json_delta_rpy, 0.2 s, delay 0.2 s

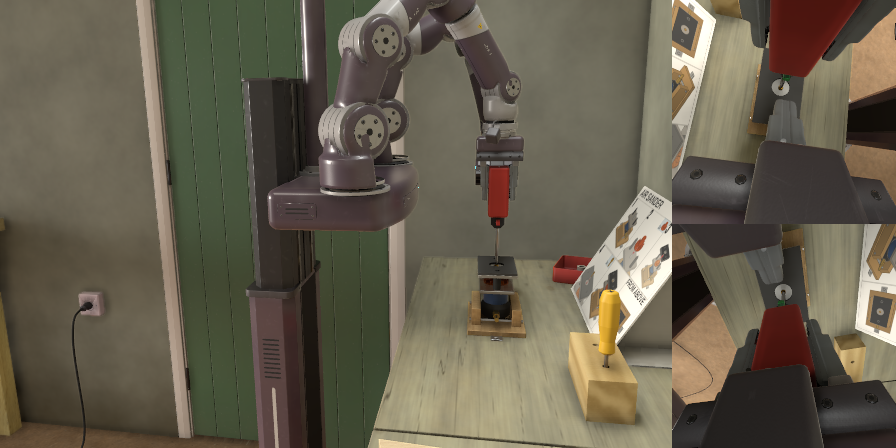R 324 47 289, 0 -1 -100, 100 1 0, 46. L 322 112 248, 0 -66 -75, -100 0 0, 0. Base. Camera 288 -1278 518, -23 95 -22, 97 23 -3

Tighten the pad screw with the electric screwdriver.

{"right": {"grip": 0.38}}
